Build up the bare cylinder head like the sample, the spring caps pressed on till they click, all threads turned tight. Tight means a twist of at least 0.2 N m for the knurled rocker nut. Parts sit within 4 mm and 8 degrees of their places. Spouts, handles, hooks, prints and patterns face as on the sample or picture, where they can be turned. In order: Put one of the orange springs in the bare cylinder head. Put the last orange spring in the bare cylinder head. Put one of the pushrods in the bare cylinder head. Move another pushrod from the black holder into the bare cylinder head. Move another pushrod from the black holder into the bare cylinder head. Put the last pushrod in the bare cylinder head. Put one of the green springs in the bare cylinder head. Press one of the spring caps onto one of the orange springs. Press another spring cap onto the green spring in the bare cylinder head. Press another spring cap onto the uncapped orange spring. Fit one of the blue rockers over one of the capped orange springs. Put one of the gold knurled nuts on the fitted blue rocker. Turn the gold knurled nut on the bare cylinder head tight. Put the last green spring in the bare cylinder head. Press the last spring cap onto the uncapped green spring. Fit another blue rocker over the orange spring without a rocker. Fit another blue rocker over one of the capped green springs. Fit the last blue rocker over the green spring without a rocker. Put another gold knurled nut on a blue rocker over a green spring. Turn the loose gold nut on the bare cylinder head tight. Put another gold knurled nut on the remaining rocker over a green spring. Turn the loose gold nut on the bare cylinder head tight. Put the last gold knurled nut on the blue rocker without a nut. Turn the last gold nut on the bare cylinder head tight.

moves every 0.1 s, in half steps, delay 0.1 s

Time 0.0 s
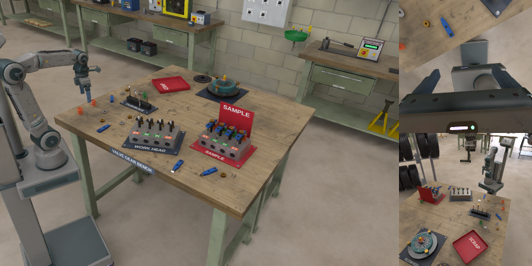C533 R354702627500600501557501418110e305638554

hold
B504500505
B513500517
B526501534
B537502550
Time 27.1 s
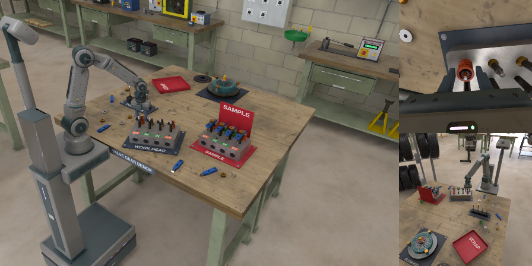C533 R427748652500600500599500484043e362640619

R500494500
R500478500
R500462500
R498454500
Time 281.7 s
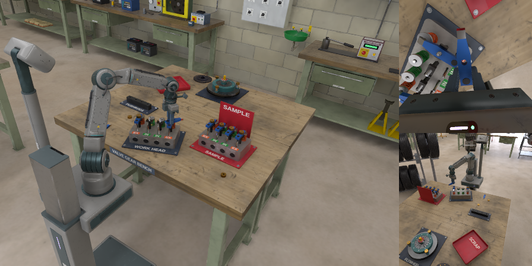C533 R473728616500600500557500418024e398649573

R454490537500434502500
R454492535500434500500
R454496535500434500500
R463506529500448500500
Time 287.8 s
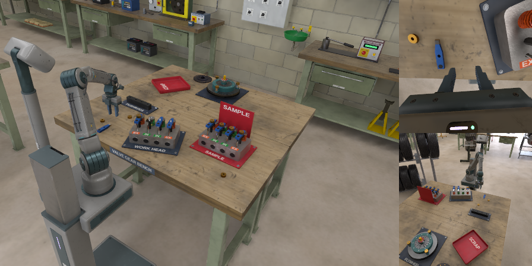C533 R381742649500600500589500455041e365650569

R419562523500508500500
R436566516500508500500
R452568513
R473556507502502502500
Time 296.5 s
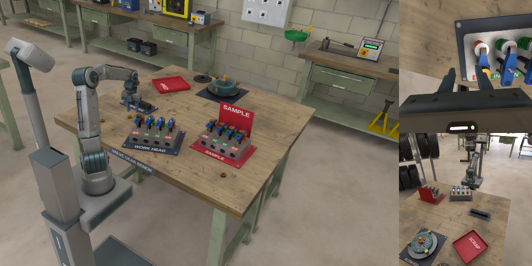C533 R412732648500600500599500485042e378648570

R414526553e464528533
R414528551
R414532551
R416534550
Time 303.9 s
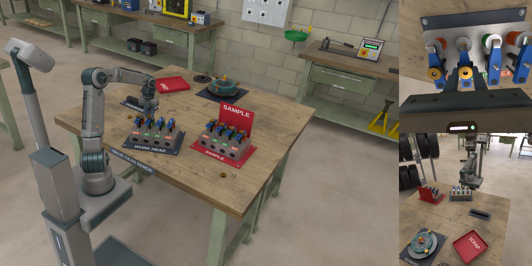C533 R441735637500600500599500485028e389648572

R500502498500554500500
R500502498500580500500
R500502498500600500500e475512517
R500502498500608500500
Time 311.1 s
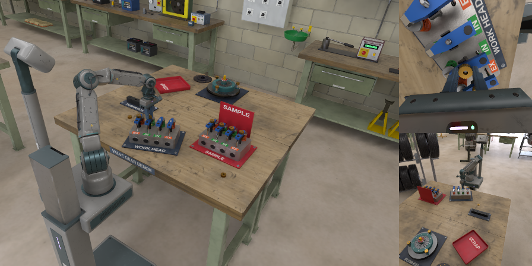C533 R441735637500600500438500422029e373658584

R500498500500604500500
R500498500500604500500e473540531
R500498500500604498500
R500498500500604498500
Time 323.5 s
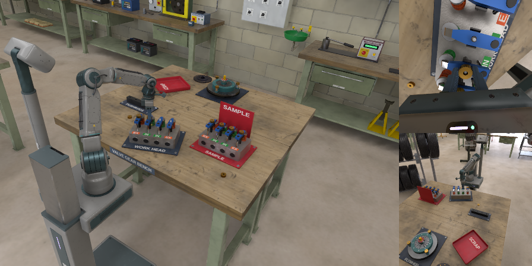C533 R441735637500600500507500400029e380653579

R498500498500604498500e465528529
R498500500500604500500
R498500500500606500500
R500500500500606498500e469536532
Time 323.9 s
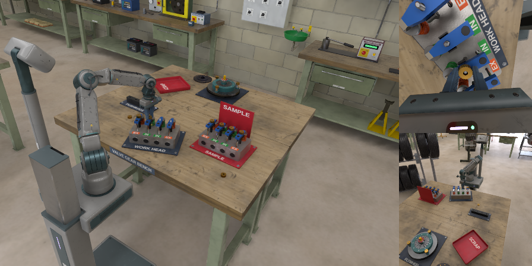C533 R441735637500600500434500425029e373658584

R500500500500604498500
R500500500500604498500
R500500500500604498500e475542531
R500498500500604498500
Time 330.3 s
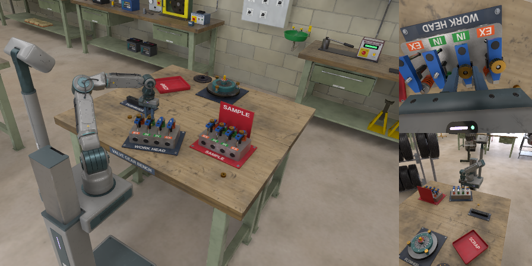C533 R440736637500600500403500523031e365670593

R502498498500420500500
R502498498500402500500e520468474
R500498500500396500500
R500498500500396500500
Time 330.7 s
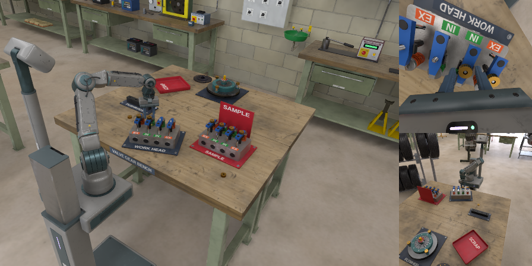C533 R440735637500600500408500460040e369664589

R500498500500394502500
R502498498500394502500e530470474
R502498500500394500500
R498500500500394500500
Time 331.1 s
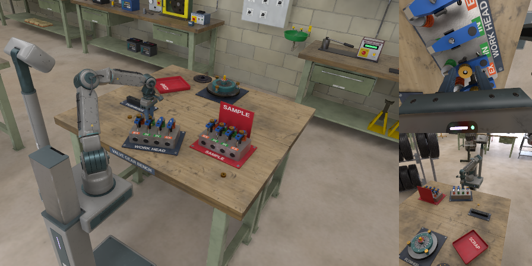C533 R441735637500600500464500407040e375656582

R500500500500394502500
R502500500500394502500e529484480
R500500500500394500500
R498500500500394500500
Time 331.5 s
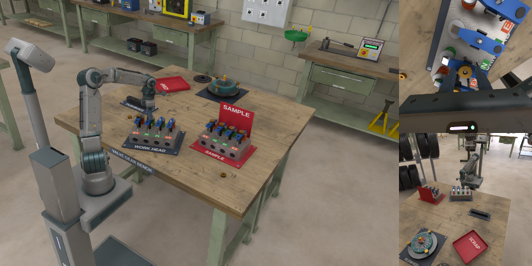C533 R441735637500600500543500410040e382651577

R500500500500396502500
R502500500498396502500
R500500500500394500500e520492488
R500502500500394500500
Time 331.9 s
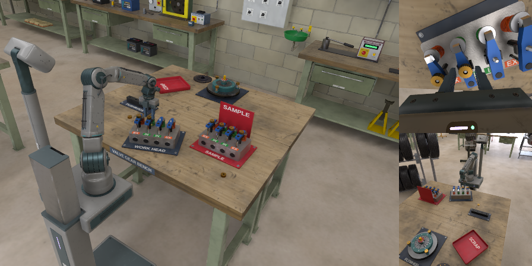C533 R441735637500600500595500468040e388648573

R500502498500394500500
R502502500500398502500
R500502500500414502500
R500500500500438500486
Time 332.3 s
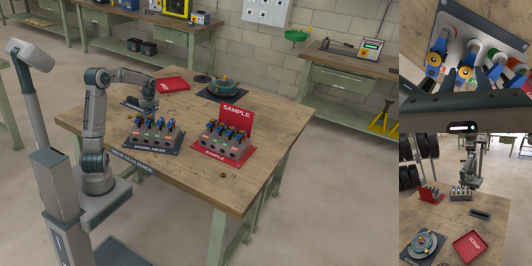C533 R441735637500600500590500543040e393647570

R500500500500488500500
R500500500500540500500e487504508
R500500498500576500500
R500500498500596498500
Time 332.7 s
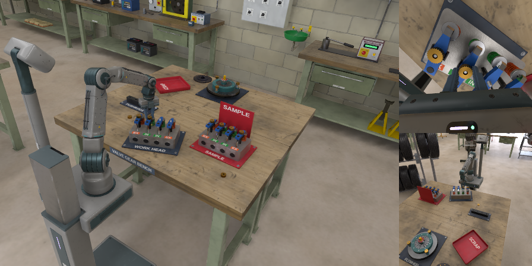C533 R441735637500600500592500540028e393647570

R500500498500604498497
R500500498500600498500e475510517
R500500498500574498500
R500500498500548498500
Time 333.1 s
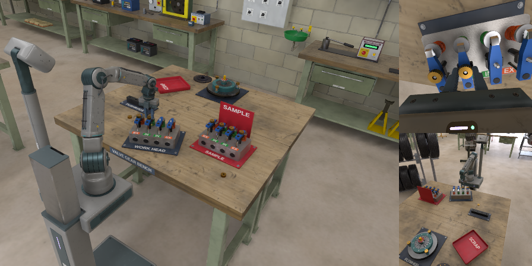C533 R441735637500600500593500463028e388648573

R500500498500536500500
R500500498500534500500
R500500498498534498500
R500500498498538500500
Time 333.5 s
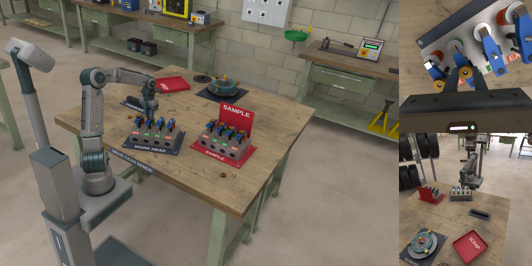C533 R441736637500600500582500442028e387649573

R500500498500562500500
R500500498500590498500e473514519
R500500498500602498500
R500500498500604498500
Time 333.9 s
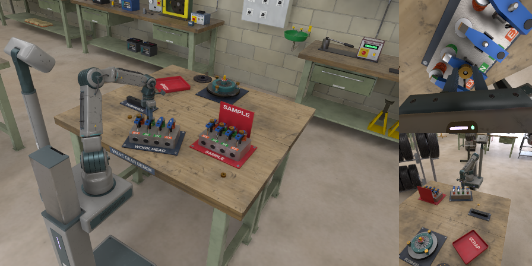C533 R441736637500600500540500408028e383651576

R500500498500604500500e468522526
R500500498500604500500
R500500500500604498500
R500500500500604498500
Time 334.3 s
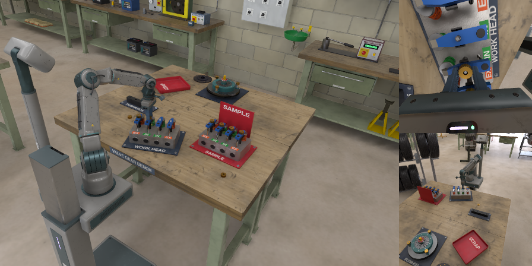C533 R441736637500600501464500407028e377655581

R500500500500604498500e467534531
R500500500500604498500
R500500500500602498500
R500500500500600498500
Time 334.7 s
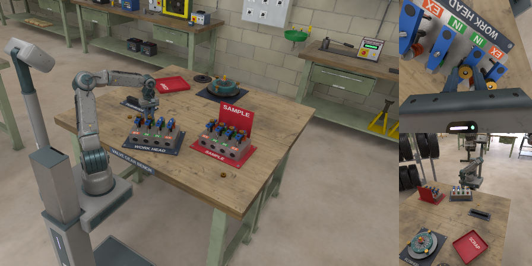C533 R441736637500600500408500460028e370662587

R500500500500586498500e477534527
R500500500500566498500
R500500500500536498500
hold
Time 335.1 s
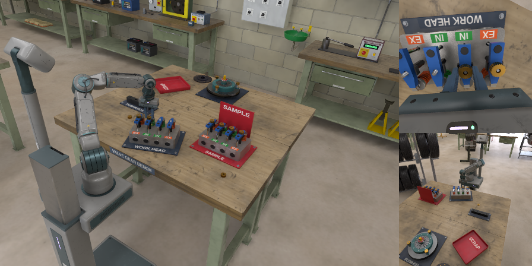C533 R440736637500600500401499517028e366668592

hold
R500498500500474498511
R500498500500446500500
R500498500500422500500
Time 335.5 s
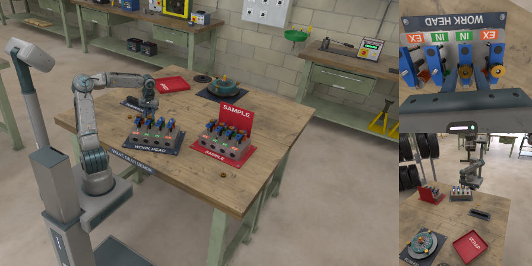C533 R440736638500600500400500505039e366668592

R502498498500404500500e520470476
R502498498500396500500
R500498500500396500500
R500498500500396500500
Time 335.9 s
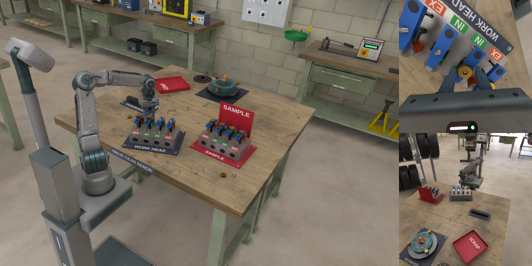C533 R440735637500600500421500438039e370661587

R500498500500396500500e530474474
R500498500500396502500
R500500500500396502500
R502500500500398500500
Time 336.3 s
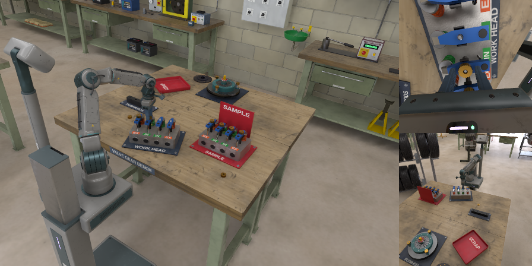C533 R440735637500600500489500401039e377655580

R500500498500398500500e525484481
R500500500500396500500
R500500500498396502500
R502500500498396502500
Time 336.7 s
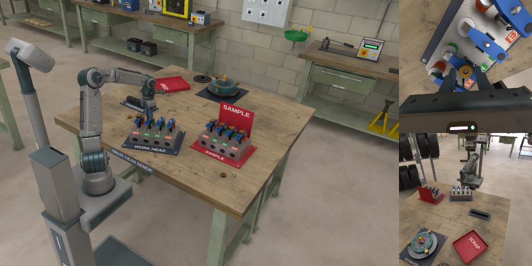C533 R440735637500600500562500422039e384650575

R500500500500396502500e522490486
R498500500500396500500
R498502500500396500500
R502502500500396502500
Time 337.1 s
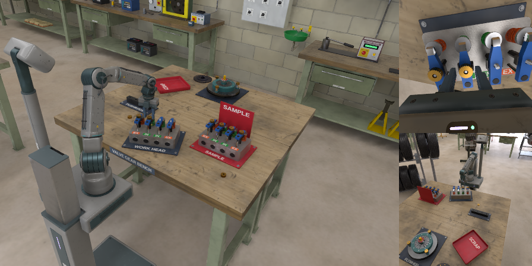C533 R440735637500600500599500489039e389648572

R502502500500400502500
R500502500500414500500
R500502500500440500486e506498497
R500500500500490500500
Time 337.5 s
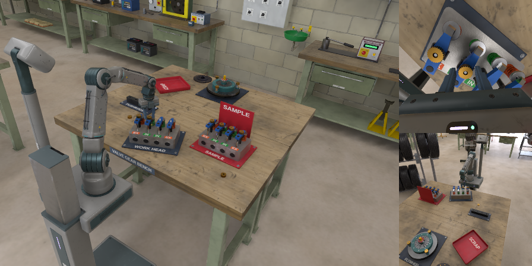C533 R440736637500600500584500554039e394647569

R500500500500540500500
R500500500500576500500
R500500500500596500500
R500500500500602498496e476508513
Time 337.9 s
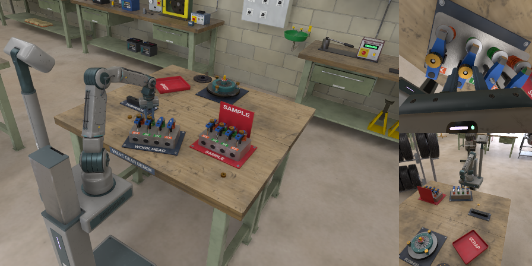C533 R441736637500600500597500523029e393647570

R500500500500482500500
R500500500
hold
hold
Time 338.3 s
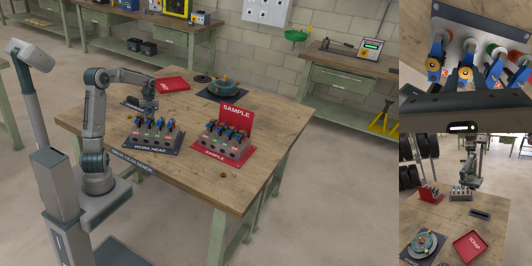C533 R441736637500600500598500520029e392647571

hold
R500500500500500500490
R500500500500504500500
R500500500500512500500
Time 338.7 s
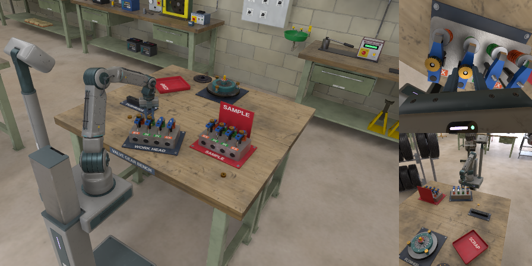C533 R441736637500600500598500520028e392647571

R500500500500520500500
R500500500500518500500
hold
hold
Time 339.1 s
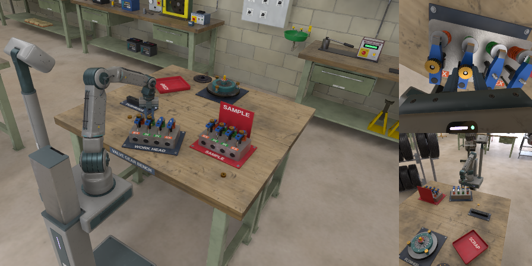C533 R441736637500600500599500512028e392647571

R500500500500506500511
hold
hold
hold
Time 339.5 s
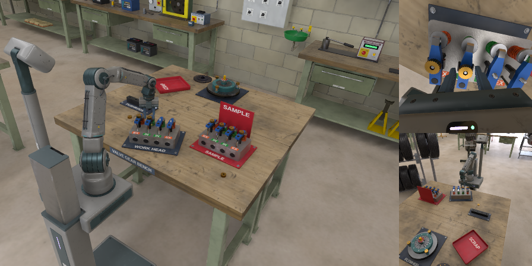C533 R441736637500600500599500511039e392647571

R500498500
R500484500
R500470500
R494470509
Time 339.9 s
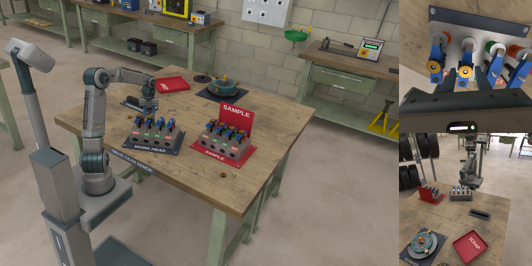C533 R441733638500600500600500510039e392647570

R482480526500500500504
R465494551500502500500
R450506570500504500500
R444518582500506500500
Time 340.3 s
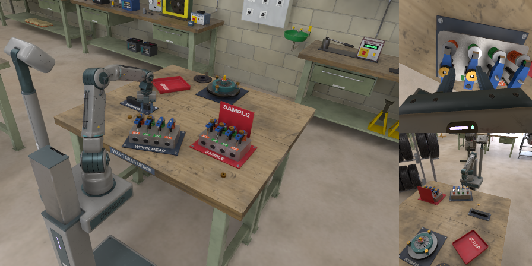C533 R435730645500600500600500509043e391648572

R441526584500506500500e473542560
R441530584500504500500
R441534586502504500500
R443538584502506500500
